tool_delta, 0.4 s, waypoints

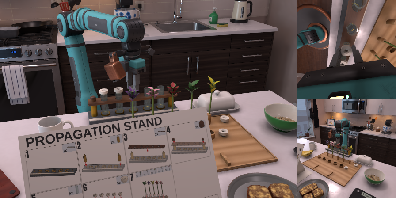R -65 454 1095, 1 100 -1, 66 -1 -75, 33. Camera 582, 0 42 91, 100 1 0

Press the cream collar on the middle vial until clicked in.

R500500489500500500514
